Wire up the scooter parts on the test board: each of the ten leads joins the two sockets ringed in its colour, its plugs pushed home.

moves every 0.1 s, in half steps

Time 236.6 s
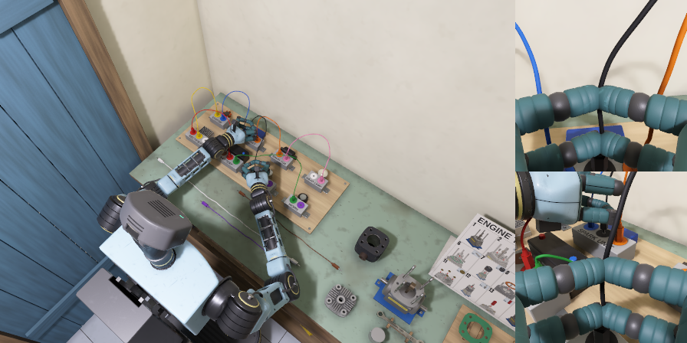C558 R486821463488521597599501512000t519497608i519507609m481505610r481496610e508811335 L484820511570521568570500428000t519504609i519494610m481495610r481505610e390811420

hold
hold
hold
R500510500 L500510500
R500516500 L500518500
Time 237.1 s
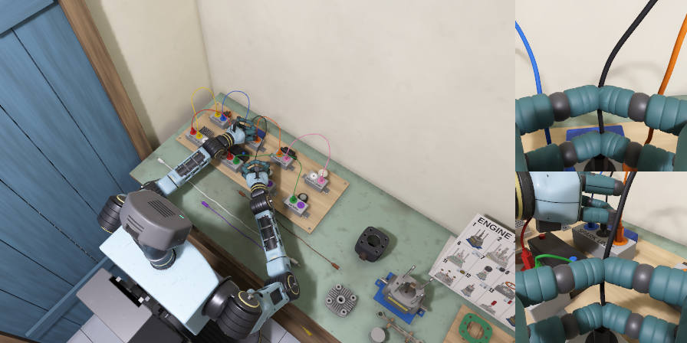C558 R485820463488521597599500512000t519497608i519507609m481505610r481496610e508812335 L484820511570521568570500428000t519504609i519494610m481495610r481505610e390811420

R500520500 L498522501
R501522497 L496520500
R504522498 L497520499
R505524502 L502522499
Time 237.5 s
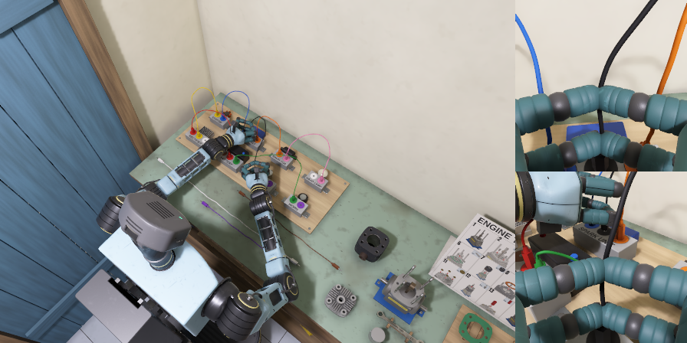C558 R485822463488520597599500512000t519497608i519507609m481505610r481496610e507812335 L484822511570520568570500428000t519504609i519494610m481495610r481505610e390811420

R505526506m500475467 L504526503
R504524507 L503528505
R503524505 L500528504i500525469m500524468r500476468
R502524504 Lt500482481r500476469
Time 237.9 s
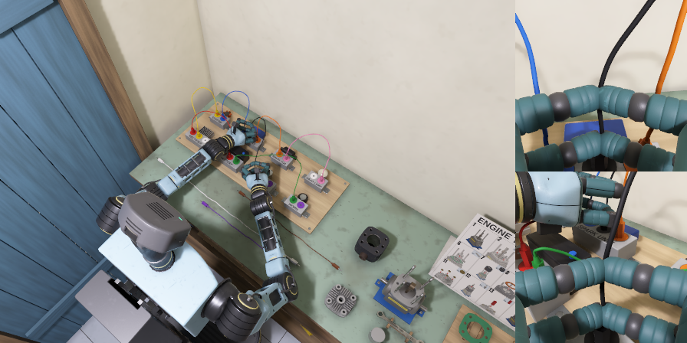C558 R485823463488520597599500512000t519497608i519507609m481505610r481496609e507812335 L484823511570520568570500428000t519504609i519494610m481495610r481505610e391811420

L497522504t500483482i500524471m500524470r500477470
R504524503 Lt500484483i500523474m500523473r500478473
Lt500485486i500521478m500521477r500479477
Lt500487488i500520481m500519480r500481480
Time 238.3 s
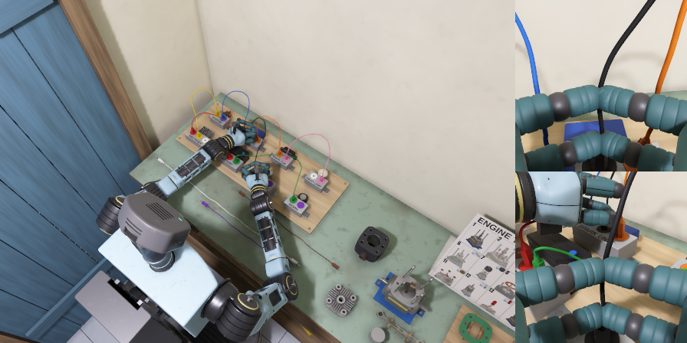C558 R485823463488520597599500512000t519497608i519507609m481505610r481496609e507812335 L484823510570520568570500428000t519504609i519493610m481495610r481505610e391811420

Lt500488490i500518484m500517483r500483483
Lt500490491i500515487m500515486r500485486
Lt500491493i500513490m500512489r500488489
Lt500493495i500510492m500510492r500490492
R504518503 L500516504t500495497i500507495m500507495r500493495
R503510501 L499506503t500496497i500506496m500506496r500494496e494500501
